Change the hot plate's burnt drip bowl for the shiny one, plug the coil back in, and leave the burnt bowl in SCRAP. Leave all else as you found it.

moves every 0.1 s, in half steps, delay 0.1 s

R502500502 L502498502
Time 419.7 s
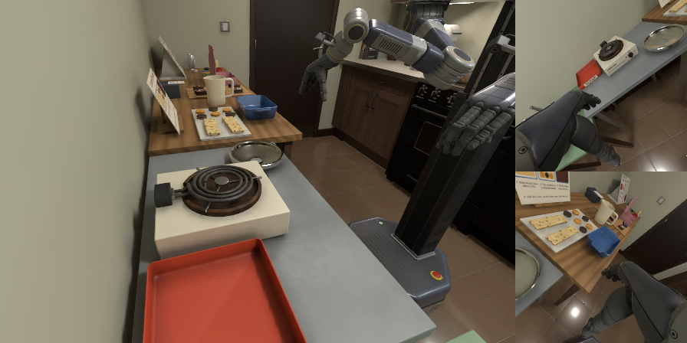C532 R551550467497600495451503587096t515488623i521606624m504606625r487607622l472604602e640522440 L608545362498600502596501529096t515512623i521394624m504394625r487393622l472396602e689547357

B502501500
B509504500
B518508500
B527512500
R494502497 B535515500
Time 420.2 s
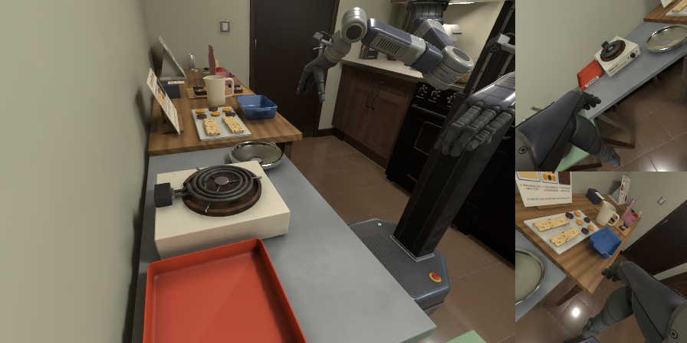C532 R547549464497600495451503587096t515488623i521606624m504606625r487607622l472604602e637522437 L604545359498600502596502529096t515512623i521394624m504394625r487393622l472396602e686547354

B542518501
B547520501
B550522500
B553523500
B554524501
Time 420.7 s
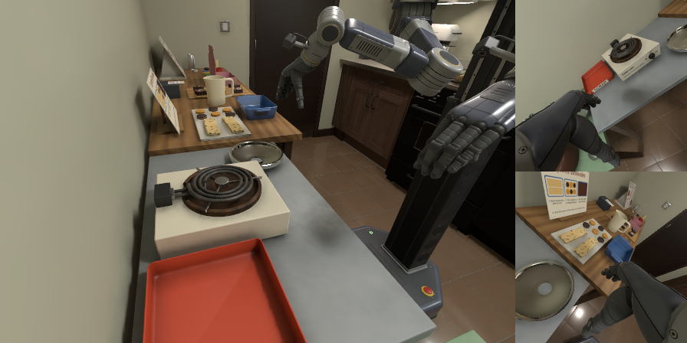C532 R526550445498600495451503587096t515488623i521606624m504606625r487607622l472604602e618522420 L583545340498600502596501530096t515512623i521394624m504394625r487393622l472396602e667547337

B554523501
B552522500
B549521500
B544519501
B538517501
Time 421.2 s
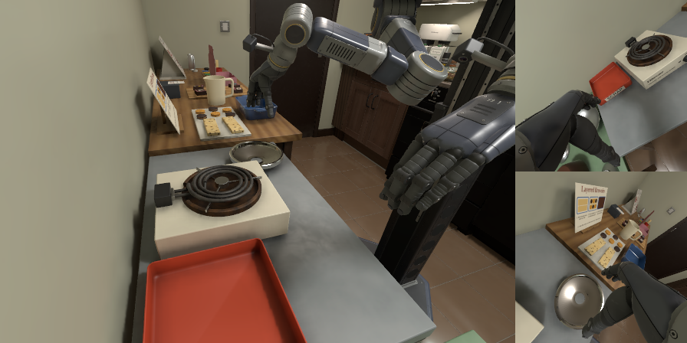C532 R502550423498600495451503587096t515488623i521606624m504606625r487607622l472604602e594522398 L559545319498600502595501530096t515512623i521394624m504394625r487393622l472396602e643547316

B530513500
B522510500
B514506500
hold
hold
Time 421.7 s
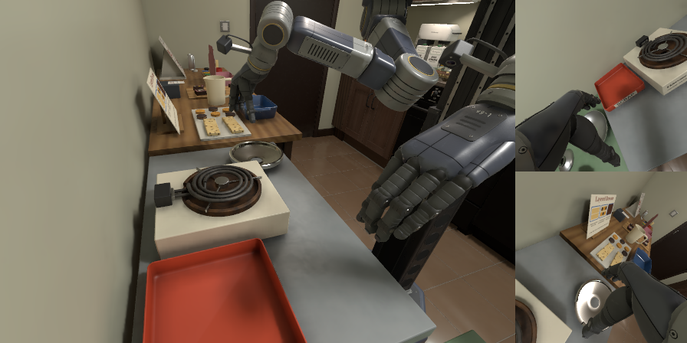C532 R491550413498600495451503587096t515488623i521606624m504606625r487607622l472604602e582522387 L549545309498600502595501530096t515512623i521394624m504394625r487393622l472396602e631547304

hold
hold
hold
hold
hold
